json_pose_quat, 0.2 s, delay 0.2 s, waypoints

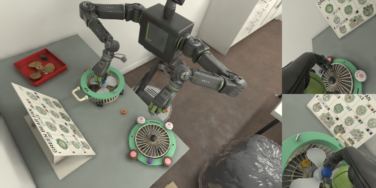R 469 -65 98, -2 -1 -100, 99 14 -2, 19, tips 15 30 124, 24 64 125, 6 64 125, -10 41 57, -22 41 52. L 440 316 198, 0 0 -100, -100 0 0, 57, tips 15 -11 124, 24 -82 125, 6 -83 125, -10 -40 66, -21 -40 59. Base. Camera 921 536 962, -50 -35 -79, -68 72 12
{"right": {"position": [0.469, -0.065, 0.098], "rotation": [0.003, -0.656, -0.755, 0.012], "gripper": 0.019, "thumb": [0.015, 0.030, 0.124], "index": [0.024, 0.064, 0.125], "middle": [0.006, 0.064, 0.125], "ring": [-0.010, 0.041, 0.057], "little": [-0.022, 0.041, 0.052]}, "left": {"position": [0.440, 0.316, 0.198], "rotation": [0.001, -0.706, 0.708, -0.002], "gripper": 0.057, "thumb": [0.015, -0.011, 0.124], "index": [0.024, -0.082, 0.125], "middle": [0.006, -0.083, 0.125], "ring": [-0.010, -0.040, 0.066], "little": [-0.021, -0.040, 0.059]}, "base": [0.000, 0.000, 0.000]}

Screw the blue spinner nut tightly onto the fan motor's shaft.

{"right": {"position": [0.471, -0.064, 0.100], "rotation": [-0.001, -0.822, -0.570, 0.011], "gripper": 0.004, "thumb": [0.018, 0.052, 0.116], "index": [0.022, 0.052, 0.121], "middle": [0.006, 0.052, 0.120], "little": [-0.021, 0.042, 0.050]}, "left": {"position": [0.441, 0.316, 0.198], "rotation": [-0.001, -0.704, 0.710, -0.005], "thumb": [0.015, -0.010, 0.124], "index": [0.024, -0.083, 0.125]}}
